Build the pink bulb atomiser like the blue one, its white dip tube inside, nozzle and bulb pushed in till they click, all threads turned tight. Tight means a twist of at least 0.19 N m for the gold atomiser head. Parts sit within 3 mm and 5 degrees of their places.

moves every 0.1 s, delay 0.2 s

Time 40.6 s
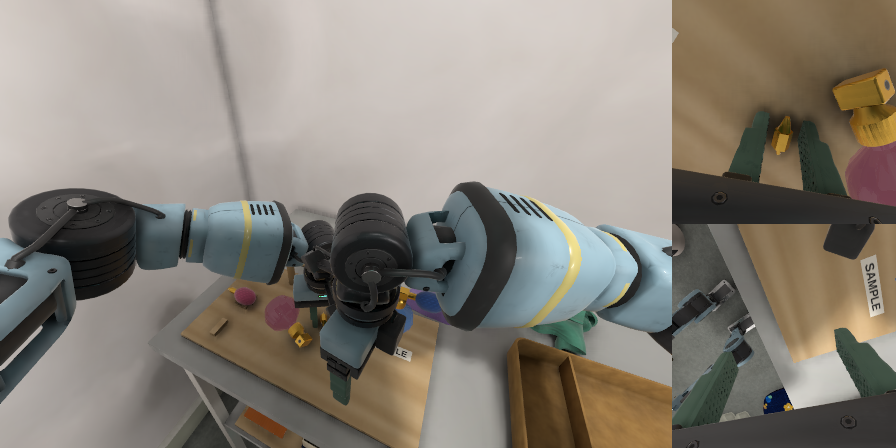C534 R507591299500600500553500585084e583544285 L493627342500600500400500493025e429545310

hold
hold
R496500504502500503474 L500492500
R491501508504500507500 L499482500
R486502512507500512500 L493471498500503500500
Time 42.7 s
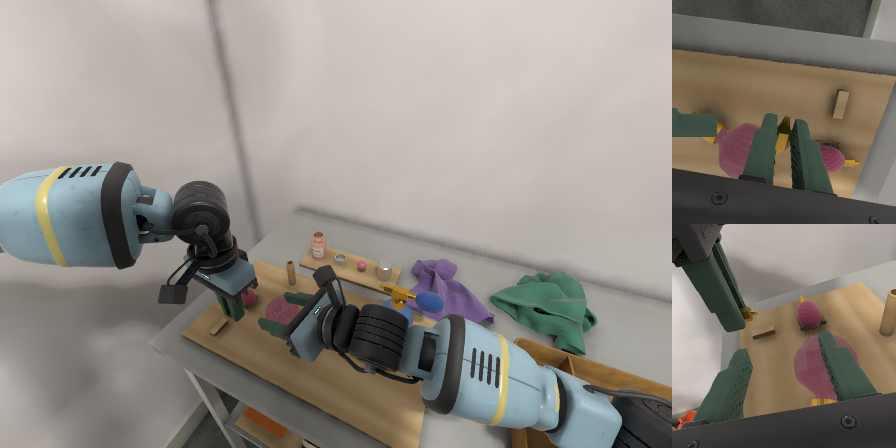C534 R470602332421536549553500585058e584589273 L453602330500600500415500552014e387533294

hold
Re499504499
Re495515494
Re491523488
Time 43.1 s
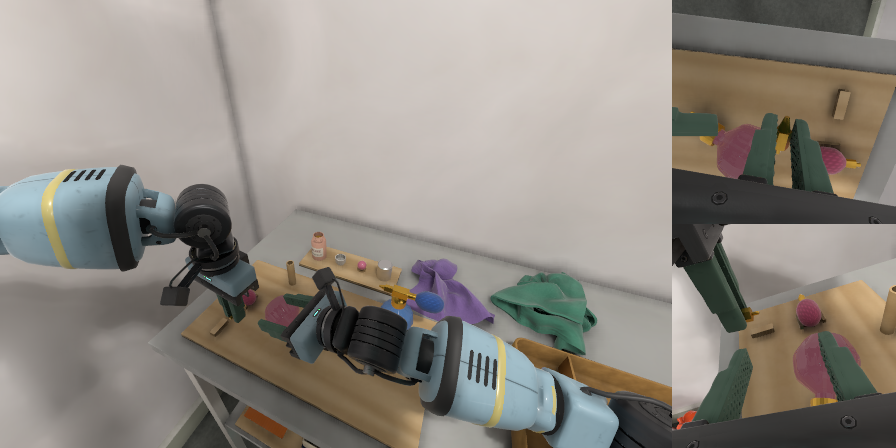C534 R470603332421536550553500585058e584589273 L453603330500600500415500552014e387533294

Re488525485
R499500500e486525484
Re483525483
Re481525482
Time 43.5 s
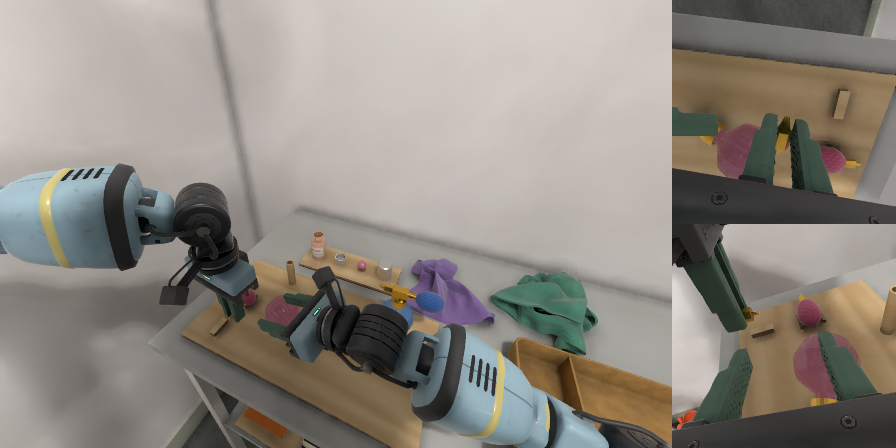C534 R470602332421536549553500585058e580597268 L453603330500600500415500552014e387533294

R501499500501500499494e486517487 L500500501500497500500
R500501500500500500500 L500500500500500500500
R502499502
L501500500
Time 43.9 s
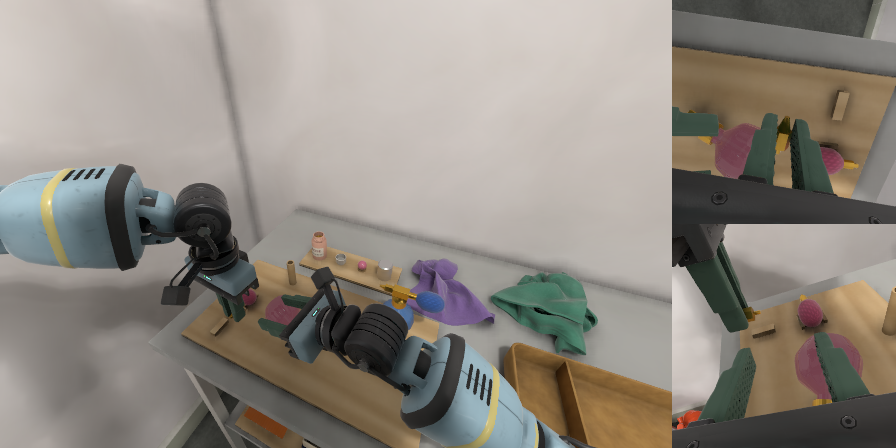C534 R470602332421536550553500585052e575604264 L453603330500600500414500551014e387533294

hold
hold
hold
R500496500e496500497 L500496500e499504500
R500488500e492496493 L500488501501500500500e497507498
